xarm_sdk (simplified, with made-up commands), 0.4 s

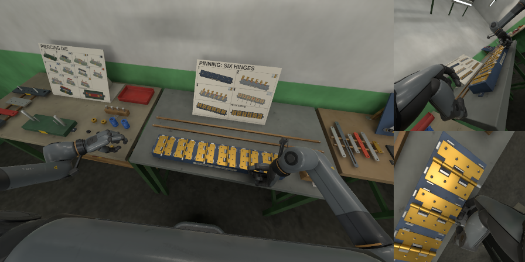R 378 -191 47, 13 81 -56, -26 -52 -81, 5, tips 17 31 108, 25 61 109, 6 44 71, -13 40 63. L 439 369 95, 37 -52 -77, -45 63 -64, 15, tips 17 -24 108, 26 -68 109, 6 -44 75, -13 -40 67. Base. Head 6 54. Camera 123 7 676, 59 6 -81, 10 -99 0
right.set_servo_cartesian([378.3, -190.7, 46.8, -124.8, 8.0, -14.8])
right.set_gripper_position(46)
right.move_thumb(16.8, 30.9, 107.8)
right.move_index(25.3, 61.4, 109.2)
right.move_middle(5.6, 43.9, 70.7)
right.move_ring(-13.2, 40.2, 63.3)
left.set_servo_cartesian([438.6, 369.5, 94.6, -140.5, 0.0, -144.4])
left.set_gripper_position(134)
left.move_thumb(16.9, -24.4, 107.8)
left.move_index(25.9, -68.0, 109.3)
left.move_middle(5.6, -43.9, 74.6)
left.move_ring(-13.1, -40.2, 66.5)
base.move(0.0, 0.0, 0.0)
head.move(5.7, 53.9)

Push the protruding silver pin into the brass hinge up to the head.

right.set_servo_cartesian([363.0, -182.1, 52.6, -124.8, 8.0, -14.9])
right.set_gripper_position(48)
right.move_thumb(16.9, 31.8, 107.9)
right.move_index(24.9, 61.2, 109.2)
right.move_middle(5.6, 43.5, 73.7)
right.move_ring(-13.2, 40.4, 66.1)
left.set_servo_cartesian([438.6, 369.6, 94.6, -140.5, 0.0, -144.4])
left.set_gripper_position(139)
left.move_thumb(16.9, -23.7, 108.6)
left.move_index(25.8, -68.1, 109.3)
left.move_middle(5.6, -44.3, 74.3)
left.move_ring(-13.3, -40.2, 66.6)
head.move(5.9, 53.9)
